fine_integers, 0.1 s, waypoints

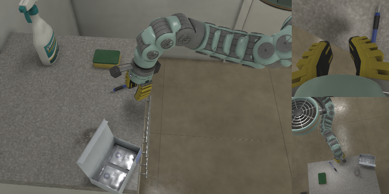R 313 -450 961, 8 -20 -98, -79 -60 6, 29. Camera 825 -377 1680, -56 -5 -83, -8 100 0
31289,-45028,96131,26769,-13156,2483,2883

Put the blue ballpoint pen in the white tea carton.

22448,-45203,95938,26922,-15033,1161,2725
